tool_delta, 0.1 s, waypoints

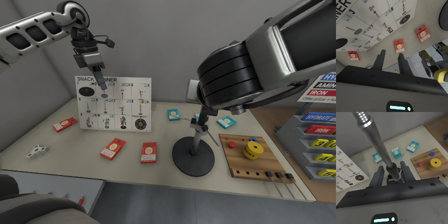R 119 192 284, 22 64 73, 96 0 -29, 46. L -266 205 415, 0 100 0, 64 0 -76, 36. Base. Head 20 40. Camera 507, 0 64 77, 100 0 0

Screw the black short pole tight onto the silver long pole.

R501501501499499501460 L501500500 B500500500 E497500
